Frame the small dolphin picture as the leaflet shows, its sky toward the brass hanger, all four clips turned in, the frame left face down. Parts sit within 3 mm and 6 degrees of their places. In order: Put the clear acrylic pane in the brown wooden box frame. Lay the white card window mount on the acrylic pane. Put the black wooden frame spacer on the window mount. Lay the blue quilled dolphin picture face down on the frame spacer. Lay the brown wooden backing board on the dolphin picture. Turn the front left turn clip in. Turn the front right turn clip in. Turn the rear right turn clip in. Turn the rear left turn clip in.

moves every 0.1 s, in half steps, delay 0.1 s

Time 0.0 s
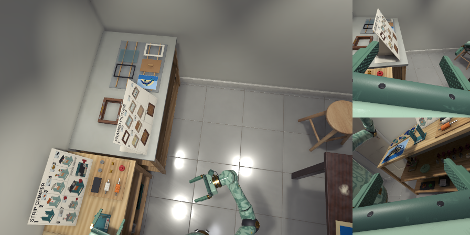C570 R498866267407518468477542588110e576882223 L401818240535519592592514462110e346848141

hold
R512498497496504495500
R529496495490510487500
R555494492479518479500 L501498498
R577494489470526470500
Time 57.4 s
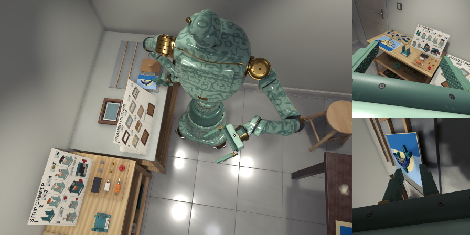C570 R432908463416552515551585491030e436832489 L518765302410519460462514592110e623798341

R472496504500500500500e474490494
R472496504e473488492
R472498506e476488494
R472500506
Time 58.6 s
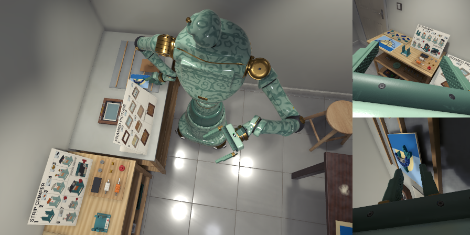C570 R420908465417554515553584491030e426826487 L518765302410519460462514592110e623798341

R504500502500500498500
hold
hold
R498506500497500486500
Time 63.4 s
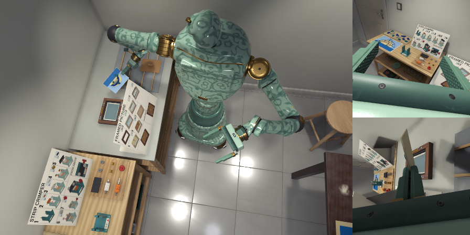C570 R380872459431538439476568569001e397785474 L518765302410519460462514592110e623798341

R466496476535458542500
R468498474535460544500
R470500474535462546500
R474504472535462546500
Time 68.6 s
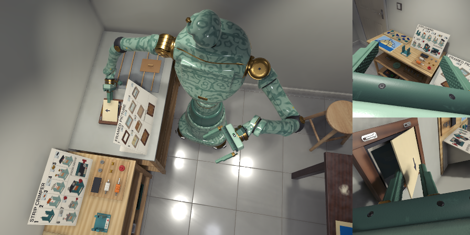C570 R356899421488561422491421440028e400804470 L518765302410519460462514592110e623798341

R503536514536500494500
R501532514534500496500
R501518516526500498500
R501502518516500499500
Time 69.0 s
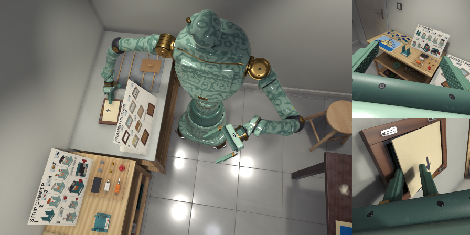C570 R356905423491578438488437423028e398801467 L518765302410519460462514592110e623798341

R504484524
R506470530
R504462534
R504464532
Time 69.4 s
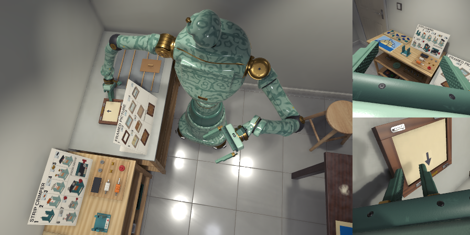C570 R357900429491580440488440421028e397793469 L518765302410519460462514592110e623798341

R503476518
hold
hold
hold
R517496511495504490500
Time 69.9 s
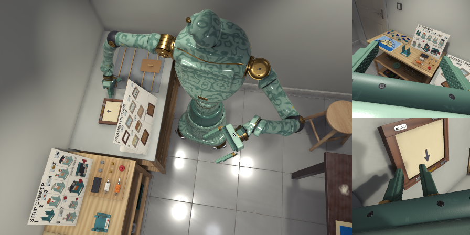C570 R357897432491580440488440421028e396790470 L518765302410519460462514592110e623798341

R536492522493508478500
R554490534488512467500
R569488543487518457500
R580488551489526451500
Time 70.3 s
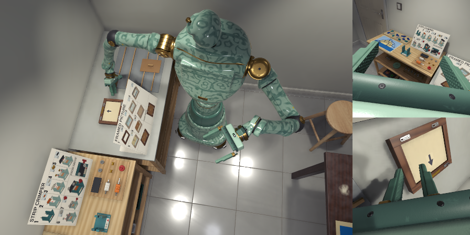C570 R366896437501576435472438427028e396788471 L518765302410519460462514592110e623798341

R584486556492532446500
R582488559498538448500
R578492557505542450500
R572496555509546453500
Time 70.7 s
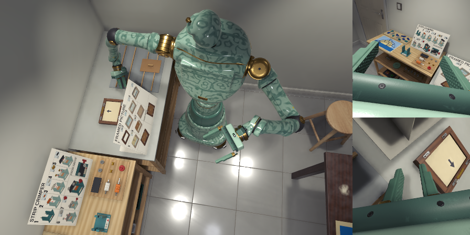C570 R383893449511571431434453441028e397786472 L518765302410519460462514592110e623798341

R564498554513550457500
R558500552515552463500
R554500550518552467500
R549502549518554469500
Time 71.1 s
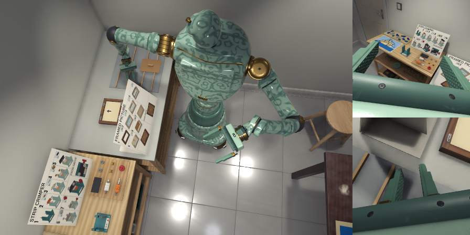C570 R397894460507575434406482470028e397784473 L518765302410519460462514592110e623798341

R545502547518556473500
R541504545518558477500
R539506543519560481500
R537506544517562483500
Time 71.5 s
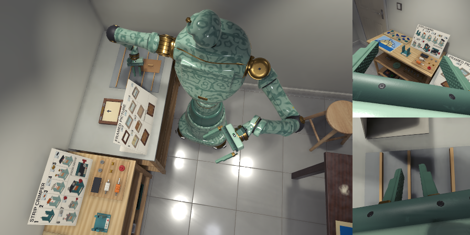C570 R406894470496582443401503511028e397783474 L518765302410519460462514592110e623798341

R533506544515562487500
R531506542513562489500
R529506542512562493500
R529506540512564497500
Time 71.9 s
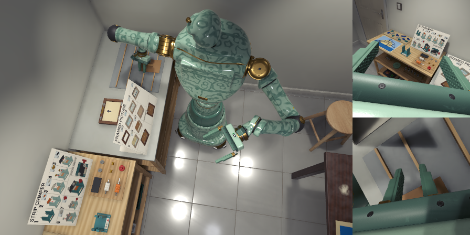C570 R414896480481589458417509556028e398786476 L518765302410519460462514592110e623798341

R527504540510564499500
R527504540508564501500
R525506540506566506500
R523506539505566510500
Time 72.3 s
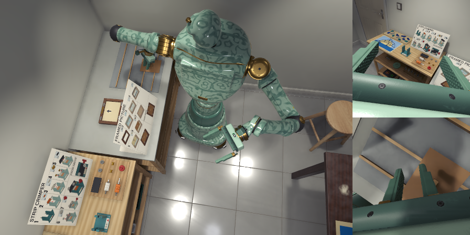C570 R420897489465591477453505588028e401791480 L518765302410519460462514592110e623798341

R523504539503564512500
R521504537503558514500
R520502533503552514500
R516502525501540512500
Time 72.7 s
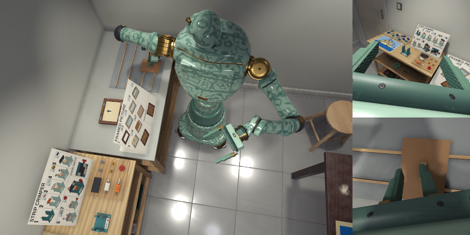C570 R424898497451587498497500600028e405797484 L518765302410519460462514592110e623798341

R509502517501528510500
R505500510500516506500
hold
hold
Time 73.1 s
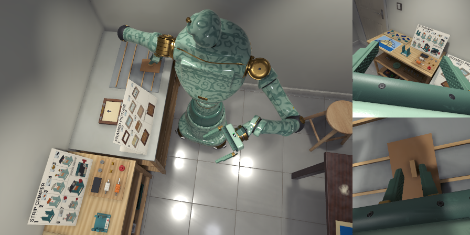C570 R426898500447584508516501599028e407799486 L518765302410519460462514592110e623798341

hold
R494512500
R488526501502500500500
R484538501
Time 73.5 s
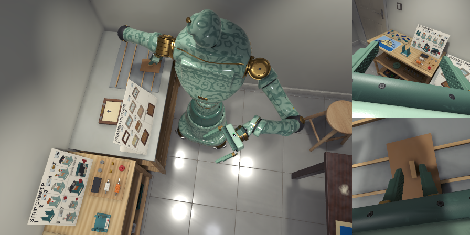C570 R425901500447584508515500599028e407800486 L518765302410519460462514592110e623798341

R482542503502502500500
R486540503502502500500
R492530503
R498522500
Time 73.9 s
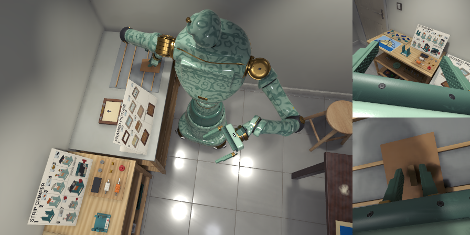C570 R422909500447584510517499599028e409805487 L518765302410519460462514592110e623798341

R500514500
hold
hold
R500500500500500500472
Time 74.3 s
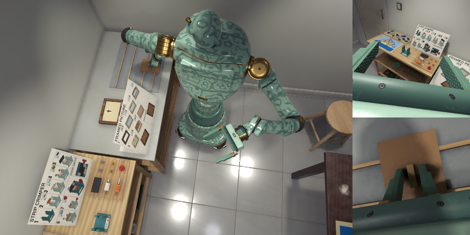C570 R422911500447584510517499599028e410806487 L518765302410519460462514592110e623798341

R500500500
hold
hold
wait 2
R500484500
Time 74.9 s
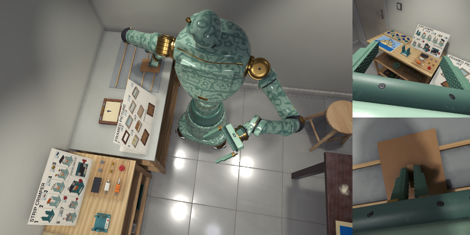C570 R422911500447584510517499599011e410806487 L518765302410519460462514592110e623798341

R498468498
R488454495500498504500
R471448488501496508500
R446454478503494512500
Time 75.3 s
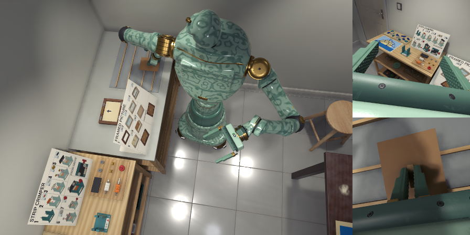C570 R419902499445583509515499599011e406800485 L518765302410519460462514592110e623798341

R424464467503490516500
R403476455505484518500
R392484443507480518500
R391490433509476515500
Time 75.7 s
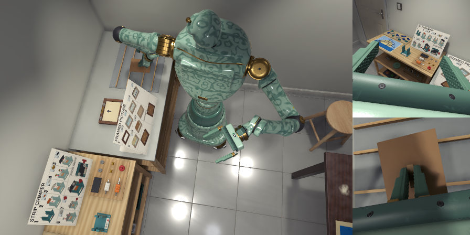C570 R400896490435575506505496600011e400792479 L518765302410519460462514592110e623798341

R395494427511470511500
R400496421513466507500
R408498412514462501500
R417502405516456497500
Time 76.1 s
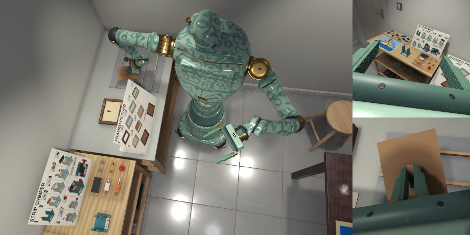C570 R378896472431572496480487597011e397787473 L518765302410519460462514592110e623798341

R425504399518452493500
R435506394517448489500
R440508390517444487500
R452510389515440485500
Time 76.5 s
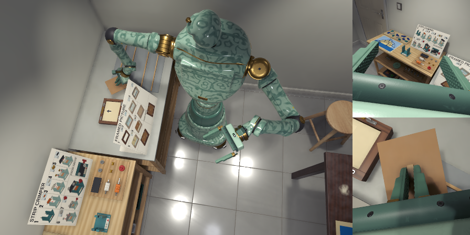C570 R363897449441578480445478580011e395783469 L518765302410519460462514592110e623798341

R460512386511438483500
R472514386507436481500
R480514385505436482500
R487512393501438482500
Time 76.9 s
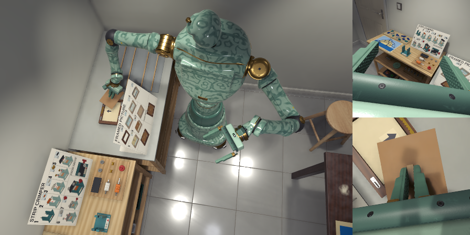C570 R356900425465586462412483544011e395788469 L518765302410519460462514592110e623798341

R491512402499444484500
R495510430497458488500
R498506448495472492500
R502502474498484496500
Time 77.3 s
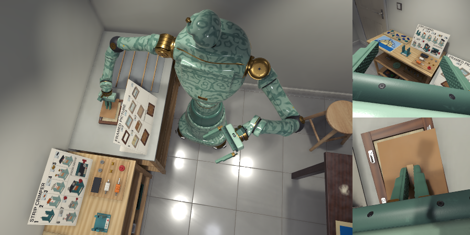C570 R354902408487587452401493513011e398800466 L518765302410519460462514592110e623798341

hold
hold
hold
R502506502500502500500
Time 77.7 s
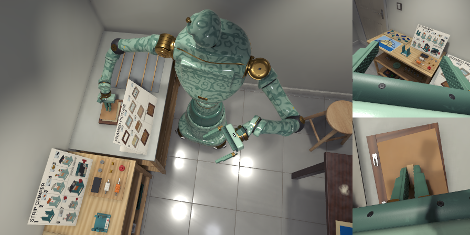C570 R354902407489587452401493511011e398801466 L518765302410519460462514592110e623798341

R504512500
R506514500500504500500
R506514500
R506514500
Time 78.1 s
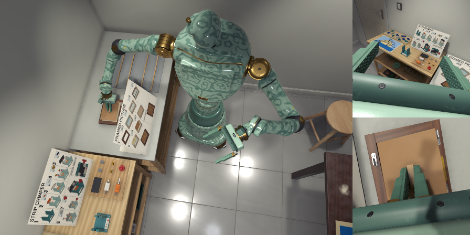C570 R355905407488587452401493513011e399804465 L518765302410519460462514592110e623798341

R504510500
R502504498
R504502496
R504502496498500498500
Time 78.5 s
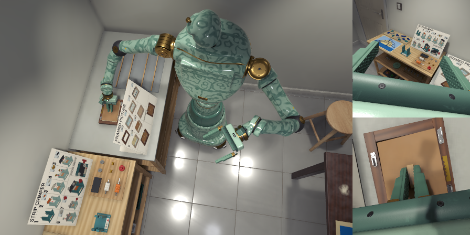C570 R356907406488587452401493513011e399805465 L518765302410519460462514592110e623798341

R504502496496500496500
R502504500496500494500
R500506500494502494500
R500508500494502494500
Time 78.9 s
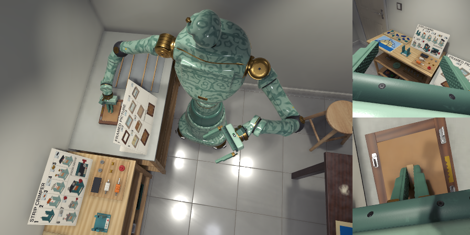C570 R356908406491586449401497513011e401808465 L518765302410519460462514592110e623798341

R500506502494500494500
R500504502496500494500
hold
R498500500
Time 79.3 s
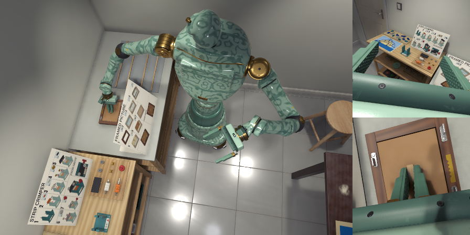C570 R356909406494584446401501514011e402811465 L518765302410519460462514592110e623798341

hold
hold
R500500502500500500517
hold
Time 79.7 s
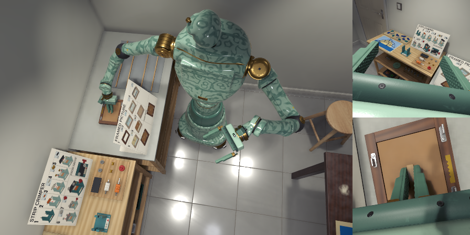C570 R356909406494584446401501514019e402811465 L518765302410519460462514592110e623798341

hold
hold
R500496500
R500482500
R500464502
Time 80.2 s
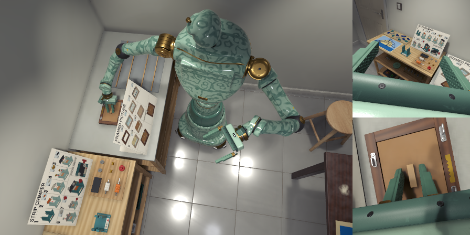C570 R356908406494584446401501514028e401810465 L518765302410519460462514592110e623798341

R500454502
R502456502
R502472500
hold
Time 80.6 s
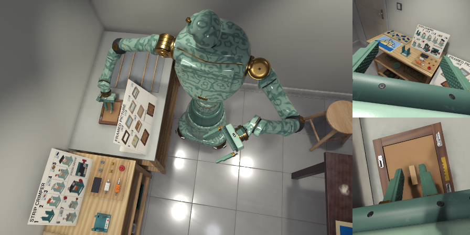C570 R356899406493584446401501514028e399801468 L518765302410519460462514592110e623798341

hold
hold
R508496495502490500496
R519492489504478500472
